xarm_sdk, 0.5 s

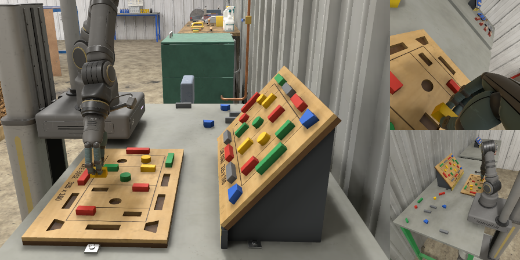R 171 -391 74, 0 0 -100, 0 -100 0, 10, tips 13 27 104, 18 49 106, 4 51 105. Base. Camera 424 -1124 433, -5 94 -34, 100 5 -1
arm.set_servo_cartesian([171.1, -391.4, 74.1, -179.8, 0.2, 0.1])
arm.set_gripper_position(108)
arm.move_thumb(13.0, 27.0, 104.4)
arm.move_index(17.7, 49.1, 105.8)
arm.move_middle(4.0, 50.6, 104.6)
base.move(0.0, 0.0, 0.0)

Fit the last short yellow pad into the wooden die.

arm.set_servo_cartesian([169.7, -390.9, 50.5, -181.5, -0.4, -2.1])
arm.set_gripper_position(0)
arm.move_thumb(16.0, 44.0, 98.4)
arm.move_index(16.8, 36.5, 100.8)
arm.move_middle(3.0, 45.6, 102.6)
